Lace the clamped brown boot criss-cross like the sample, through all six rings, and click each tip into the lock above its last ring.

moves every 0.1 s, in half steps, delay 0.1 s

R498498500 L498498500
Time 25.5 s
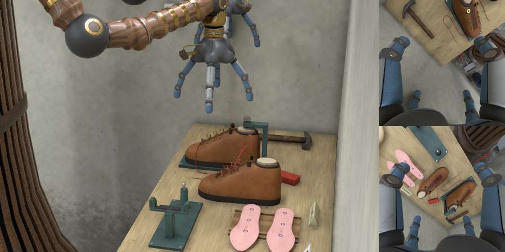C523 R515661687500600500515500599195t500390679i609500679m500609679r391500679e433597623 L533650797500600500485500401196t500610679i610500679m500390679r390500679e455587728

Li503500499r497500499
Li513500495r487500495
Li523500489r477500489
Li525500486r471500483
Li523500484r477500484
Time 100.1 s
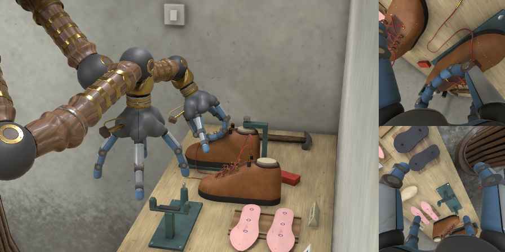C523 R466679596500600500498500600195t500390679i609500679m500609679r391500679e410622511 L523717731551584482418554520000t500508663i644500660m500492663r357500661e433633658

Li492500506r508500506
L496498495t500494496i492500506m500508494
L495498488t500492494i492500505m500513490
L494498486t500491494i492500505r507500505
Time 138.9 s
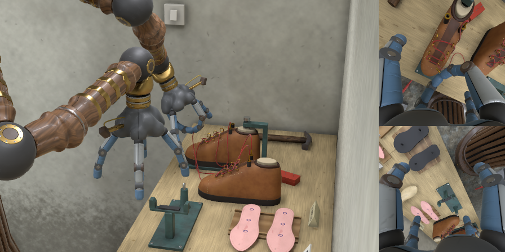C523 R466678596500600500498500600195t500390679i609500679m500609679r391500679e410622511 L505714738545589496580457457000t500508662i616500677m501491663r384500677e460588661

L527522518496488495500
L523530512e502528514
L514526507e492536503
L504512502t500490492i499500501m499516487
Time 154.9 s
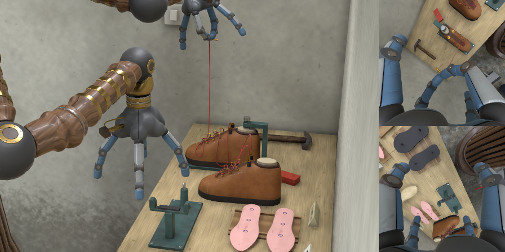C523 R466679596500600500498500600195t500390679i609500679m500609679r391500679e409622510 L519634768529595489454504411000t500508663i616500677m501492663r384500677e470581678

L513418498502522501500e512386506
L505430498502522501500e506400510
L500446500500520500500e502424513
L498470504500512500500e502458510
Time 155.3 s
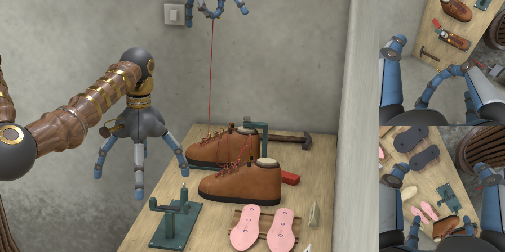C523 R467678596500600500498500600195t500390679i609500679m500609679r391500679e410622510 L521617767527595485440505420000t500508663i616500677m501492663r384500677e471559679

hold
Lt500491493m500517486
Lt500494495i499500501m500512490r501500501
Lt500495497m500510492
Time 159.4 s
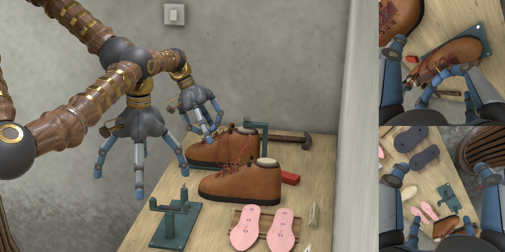C523 R467679597500600500498500600195t500390679i609500679m500609679r391500679e410622511 L517717743544588480410544499000t500508663i615500677m501492664r385500677e447623666

Lt500491492m499515488
Lt500494495i499500500m499510493r501500500
hold
hold
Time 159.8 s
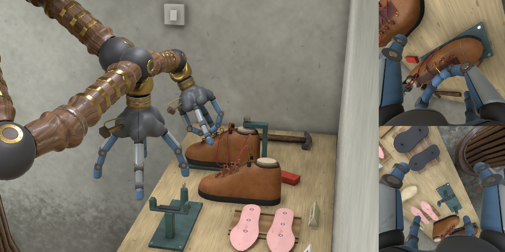C523 R466679596500600500498500600195t500390679i609500679m500609679r391500679e410622511 L517717743544588480410544499000t500508664i614500678m501492664r386500678e447623666

Li501500500r499500500
L501498503
hold
hold
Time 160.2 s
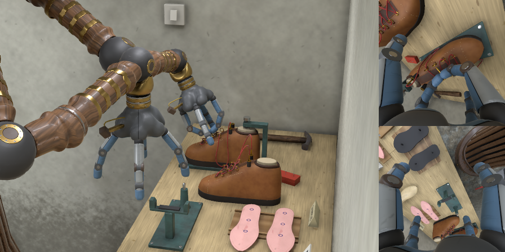C523 R466679597500600500498500600195t500390679i609500679m500609679r391500679e410622511 L517717743544588480410544499000t500508664i615500677m501492664r385500677e447623666

hold
L497502496496516498500
L500504491492530498500
L501504489488530498500m499510492
L500504487485528499500e519510546
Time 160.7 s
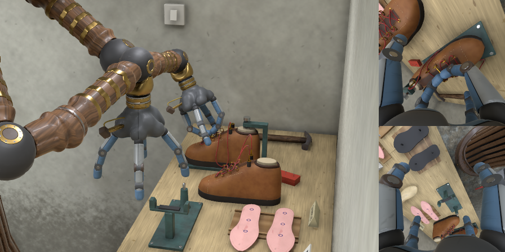C523 R466679596500600500498500600195t500390679i609500679m500609679r391500679e410622511 L517718741541586471411545510000t500508664i615500677m501492664r385500678e448627672

L500502487483528502500t500493494m499511491e523506550
L499500488483524502500t500492493m499513489e520508549
L497500494488514501500t500493494m499511491e513506532
Lt500494495i499500500m499510492r501500500
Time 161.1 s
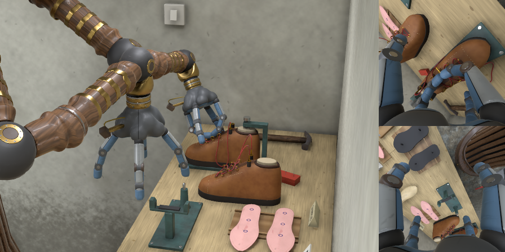C523 R467679597500600500498500600195t500390679i609500679m500609679r391500679e410622510 L517718737533582454414546521000t500508663i615500677m501492664r385500678e452628680

Lm500509493
hold
Lt500495496i501500500m500508494r499500500
Lt500498499m500503498
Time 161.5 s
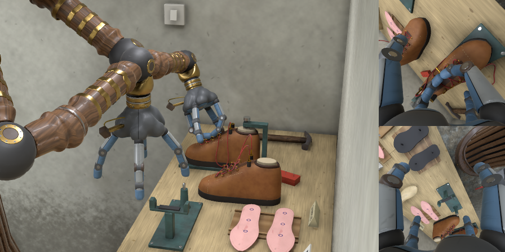C523 R466679596500600500498500600195t500390679i609500679m500609679r391500679e409622510 L517718737533582453414546522000t500508663i614500678m500492664r386500678e452628681

Lt500501500i500500501m500499500r500500501
Lt500503500i507500497m500497500r493500497
Lt500508499i516500491m500492499r484500491
Li521500487r479500487
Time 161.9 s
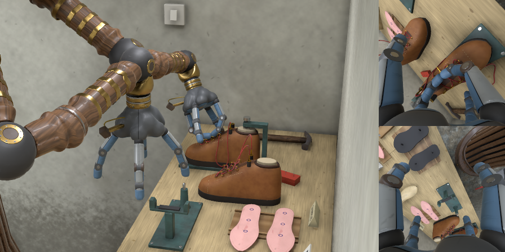C523 R466679597500600500498500600195t500390679i609500679m500609679r391500679e410622510 L517718737533582453414546522000t500509663i618500677m500490663r382500677e452628681

Lt500506500m500493500
Lt500502500i515500489r485500489
Li511500491m500499500r489500491
hold
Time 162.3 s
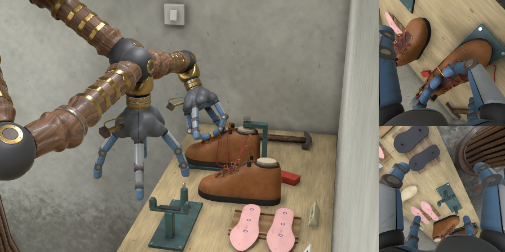C523 R466679596500600500498500600195t500390679i609500679m500609679r391500679e410622510 L517718737533582453414547522013t500516663i639500663m500483663r361500663e452628681

L497498501502500501500m500501500
L493490501513494498500i502500498r498500498
L489484499522488493500
L488486489524486492500
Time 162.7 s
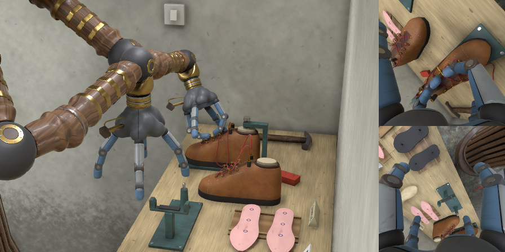C523 R467679597500600500498500600195t500390679i609500679m500609679r391500679e410622510 L517717737535584459414546522013t500516663i645500658m500484663r355500658e448628673

L488492480525486495500
L491498479523488494500e453492430
L493504483521490495500
L500510491513492498500
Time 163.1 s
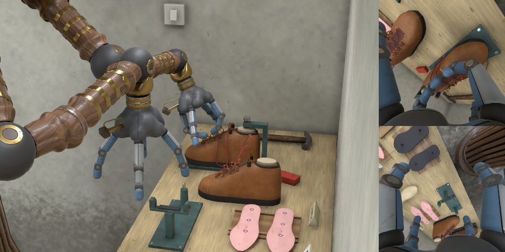C523 R466678596500600500498500600195t500390679i609500679m500609679r391500679e410622511 L515716733542588479414546522013t500516663i646500657m500484663r354500658e438627658

L505514498
L508516502
L506514501
L502506501
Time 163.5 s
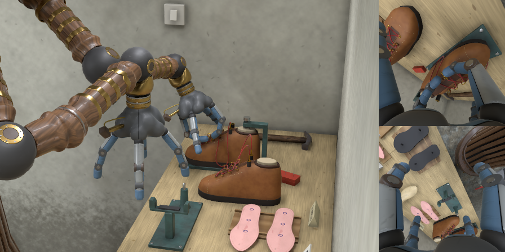C523 R467679597500600500498500600195t500390679i609500679m500609679r391500679e410622511 L516719733543589483414546521013t500516663i646500657m500484663r354500658e437628658

hold
hold
hold
Lt500497500m500503500
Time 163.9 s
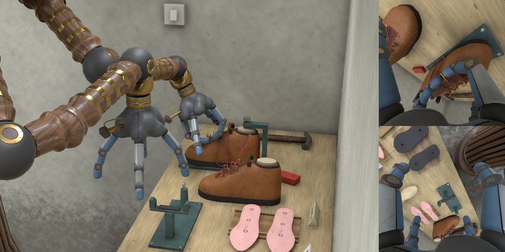C523 R466679596500600500498500600195t500390679i609500679m500609679r391500679e410622511 L517720732543589483414546522013t500516663i646500657m500484663r354500657e437628658

Lt500495500m500505500
Lm500505500
Lt500495500m500505500
Lt500495500m500506500
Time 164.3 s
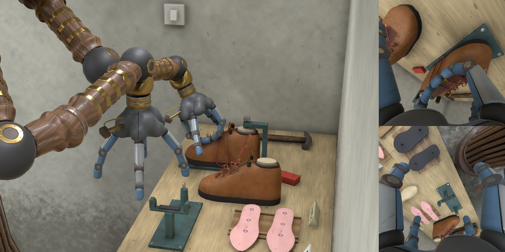C523 R466679597500600500498500600195t500390679i609500679m500609679r391500679e410622511 L517720732543589483414546522003t500511663i646500657m500489663r354500657e437628658

Lt500495500
Lt500499499m500503498
Lt500496497i497500503m500507495r503500503
Lt500494495i494500505m500510492r507500506
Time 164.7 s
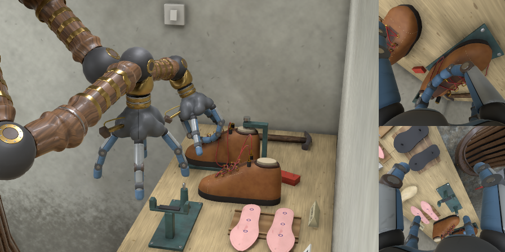C523 R466679597500600500498500600195t500390679i609500679m500609679r391500679e410622511 L517720732543589483414546522000t500508663i645500658m500492663r355500658e437628658

Li492500506m500510492r508500506
Li492500506r508500506
Li492500506r508500506
Li492500505r508500505
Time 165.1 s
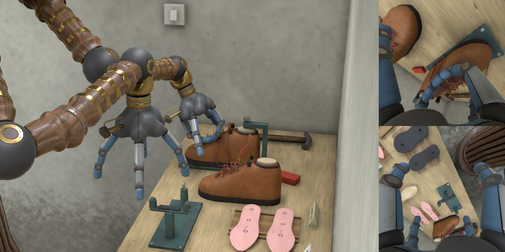C523 R466679597500600500498500600195t500390679i609500679m500609679r391500679e410622511 L517720732543589483414546522000t500508663i636500665m500492663r364500665e437628658

Li492500505r508500505
Li492500505r508500505
Lt500492494i493500504m500513490r507500504
L497498494t500487490m500520483r506500504
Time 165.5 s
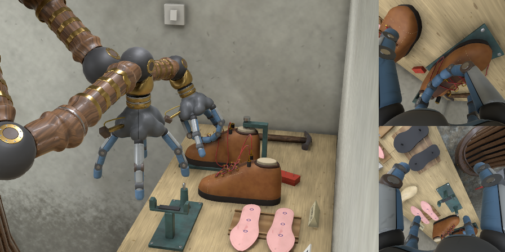C523 R466679597500600500498500600195t500390679i609500679m500609679r391500679e410622511 L517720732543589483414546522000t500508663i627500671m500492663r374500671e437628658

L494498486t500484487i494500504m500524478r507500504
L492496485t500484486i495500503m500525477r507500504
L492494485i495500503r507500503
L490486488498502499500i494500503e499490488
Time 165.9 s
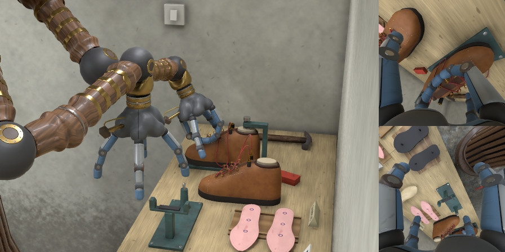C523 R466679596500600500498500600195t500390679i609500679m500609679r391500679e410622511 L516719729543589483414546522000t500507663i621500674m500491664r381500676e435628655

L485478490496502500500r503500501e506486492
L479468489491504504500e511484497
L472458488488508505500e515484501
L469452486484508505500e518480500
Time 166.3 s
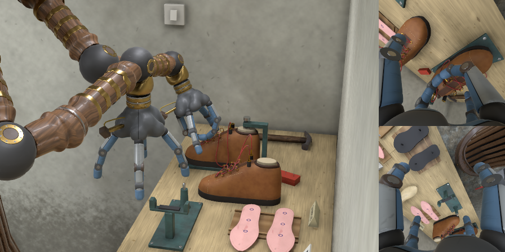C523 R466679596500600500498500600195t500390679i609500679m500609679r391500679e410622511 L511712726541588477414546522000t500507663i617500676m500491664r384500676e436624653

L465448484482504504500e518478500
L461442480482500504500e513470489
L457434475484494505500e508462480
L452430471485490503500e505456473
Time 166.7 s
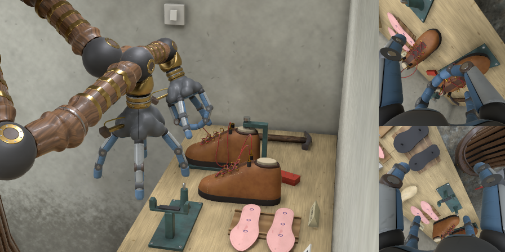C523 R467679597500600500498500600195t500390679i609500679m500609679r391500679e410622511 L503699720539586467412545516000t500507663i617500677m500491664r384500676e438617650

L451428468483490502500e503454472
L451428468483490502500e502454474
L450428471482490504500e503452477
L452434475482488504500e504454479
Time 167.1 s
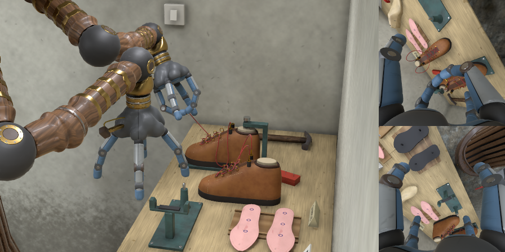C523 R466679596500600500498500600195t500390679i609500679m500609679r391500679e410622511 L492683713541582460411545502000t500507663i617500677m500491664r384500676e438607643

L458442480484486505500e505454482
L465468498486482509500e513464496
L475496518488476510500
L484516535490470511500
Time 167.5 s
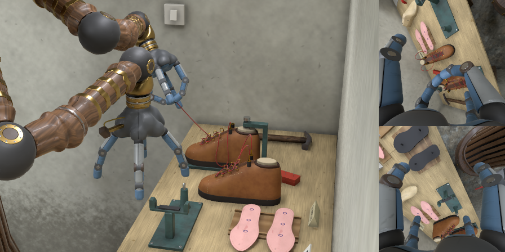C523 R466679596500600500498500600195t500390679i609500679m500609679r391500679e410622511 L485676712543580458410540484000t500507663i617500677m500491664r384500676e440599641

L489526542489468512500
L489530544491468513500
L489530544493468514500e531486527
L489530544493468514500
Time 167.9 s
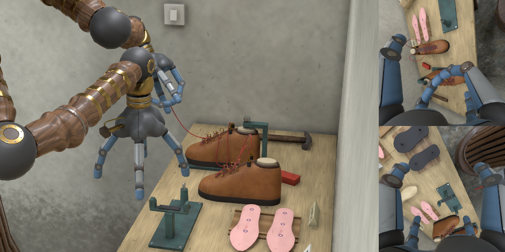C523 R467679597500600500498500600195t500390679i609500679m500609679r391500679e410622511 L483683721545582464413529459000t500507663i617500677m500491664r384500676e447597648

L489530544492468511500
L489530544494466512500
L489530544493466514500
L489530544494468512500
